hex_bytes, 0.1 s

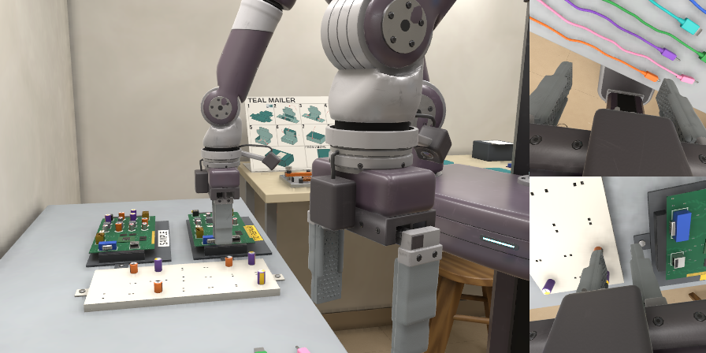R -74 269 849, 0 100 1, -20 -1 98, 29. L 83 187 385, 0 100 0, -48 0 88, 94. Base. Camera 319, 0 19 98, 100 0 0

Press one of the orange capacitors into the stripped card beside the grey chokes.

7EE7A383F800800800B1B800800800800800800000800800800
